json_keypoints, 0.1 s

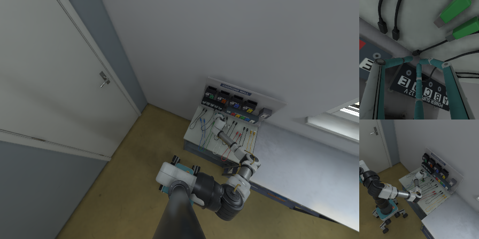R 752 -92 795, 72 11 -68, -16 99 -1, 14, tips 0 -26 199, 6 3 200, -6 3 200. Base. Camera 39 18 1932, 38 18 -91, 41 -91 0
{"arm": {"points": [664.9, -106.0, 876.9, 754.4, -109.2, 795.2, 748.9, -75.8, 794.8], "thumb": [0.0, -26.5, 199.2], "index": [5.9, 3.2, 199.7], "middle": [-6.0, 3.2, 199.5]}, "base": [0.0, 0.0, 0.000]}

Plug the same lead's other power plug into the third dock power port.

{"arm": {"points": [666.8, -102.4, 879.3, 753.6, -110.1, 795.2, 749.9, -76.9, 794.9], "thumb": [0.0, -26.5, 199.1], "index": [4.9, 2.4, 198.8], "middle": [-5.7, 2.9, 199.9]}}
